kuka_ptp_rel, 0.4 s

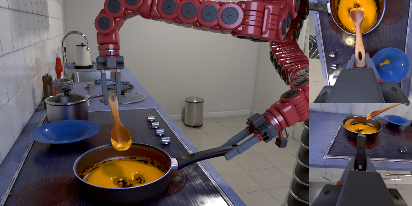R joints -86 21 -14 4 -71 -23 85, 130 529 978, 62 58 -53, 68 -73 0, 33. L joints 89 33 -32 2 -2 -36 112, 489 580 1085, -15 13 -98, 67 75 0, 29. Torso joints 786. Camera -96 1245 1315, 52 -81 -26, -84 -54 0

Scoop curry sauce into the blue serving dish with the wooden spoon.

R: GRIP(28.3)
L: GRIP(0.0)
